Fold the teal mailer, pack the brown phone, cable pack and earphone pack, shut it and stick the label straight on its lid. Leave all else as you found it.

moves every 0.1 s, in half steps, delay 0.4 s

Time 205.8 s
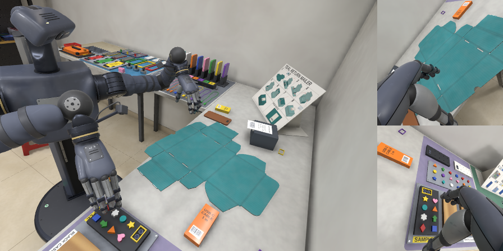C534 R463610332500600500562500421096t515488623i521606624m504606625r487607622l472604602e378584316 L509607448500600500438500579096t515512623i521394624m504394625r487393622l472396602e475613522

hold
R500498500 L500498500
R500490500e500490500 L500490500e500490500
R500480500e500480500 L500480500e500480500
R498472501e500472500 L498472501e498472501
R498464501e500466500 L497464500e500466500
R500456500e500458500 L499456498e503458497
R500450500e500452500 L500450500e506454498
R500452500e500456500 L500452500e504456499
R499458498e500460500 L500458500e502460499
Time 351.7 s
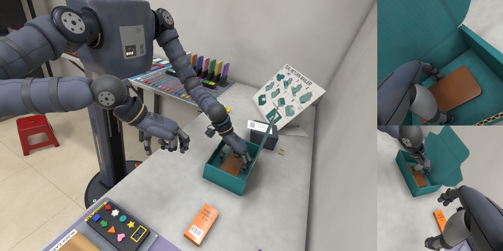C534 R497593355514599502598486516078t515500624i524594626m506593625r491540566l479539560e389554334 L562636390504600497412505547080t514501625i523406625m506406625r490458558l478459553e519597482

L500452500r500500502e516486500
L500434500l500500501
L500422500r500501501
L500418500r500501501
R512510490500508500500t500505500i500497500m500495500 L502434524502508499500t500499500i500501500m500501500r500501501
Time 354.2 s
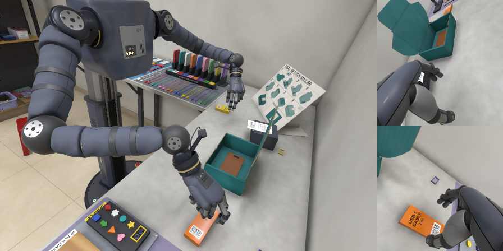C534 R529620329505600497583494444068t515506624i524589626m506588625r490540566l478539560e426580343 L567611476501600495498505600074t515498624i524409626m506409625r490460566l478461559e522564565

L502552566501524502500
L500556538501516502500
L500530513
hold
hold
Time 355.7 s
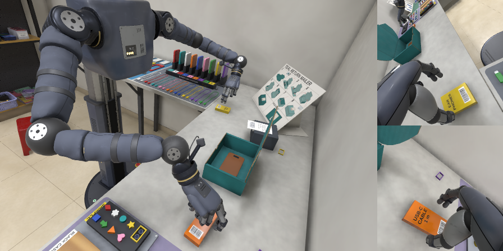C534 R530629328505600497583494444068t515505624i524589626m506588625r490540566l478539560e426583345 L569620508498600495538505592074t515498624i524409626m506409625r490460566l478461559e518558571

L500500500
Rt500505500i500498500m500496500
Ri500497500m500495500
Rt500506500i500497500m500495500
Ri500497500m500495500
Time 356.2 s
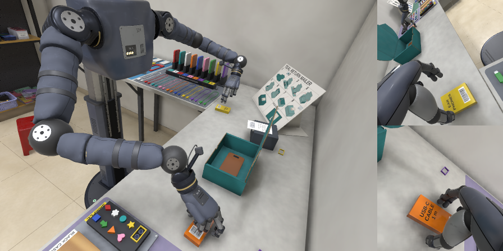C534 R530636329505600497583494444069t515505624i524588626m506588625r490540566l478539560e426585347 L569620508498600495538505592074t515498624i524409626m506409625r490460566l478461559e518558571

Rt500506500i500497500m500495500
Rt500506500i500497500m500495500
Rt500506500i500496500m500495500
Rt500506501i500496500m500495500
Rt500506501i500496500m500495500
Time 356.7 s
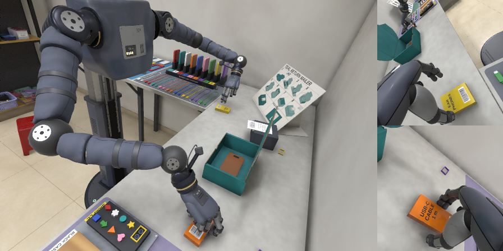C534 R529636329504600497583495444062t515507624i524585626m506582625r490540566l478539560e426585347 L569620509498600495538505592074t515498624i524409626m506409625r490460566l478461559e518558571

Rt500506500i500495500m500495500
Rt500504500i500495500m500495500
Rt500504500i500494500m500495500
Rt500499500i500494500m500500499
Ri500494500
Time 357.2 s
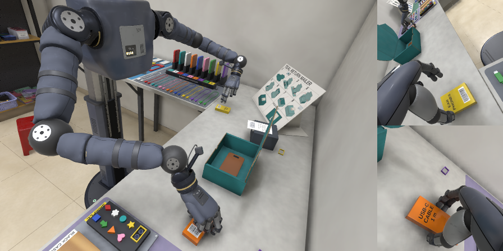C534 R529636329504600497583495444053t515509625i524579626m506574625r490540566l478539560e426585347 L569620509498600495538505592074t515498624i524409626m506409625r490460566l478461559e518558571

Ri500493500m500501500
Rt500505500i500498499m500497500
Rt500510499i499497498m500495499r500500497l501501498
Rt500512500m500495499
Rt501511499i499496499l501501497
